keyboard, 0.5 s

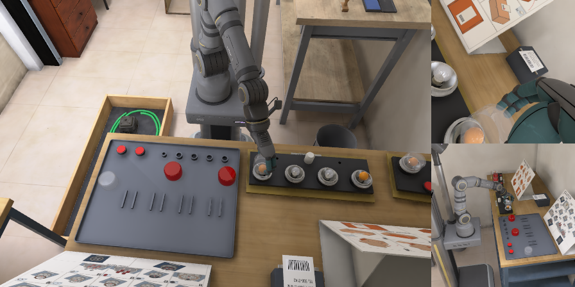R 124 741 424, 0 100 0, 28 0 -96, 52, tips 13 6 105, 20 70 106, 5 71 105. Base. Camera 1735, -2 83 55, 100 3 0

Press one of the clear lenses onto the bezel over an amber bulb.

> s1 x15
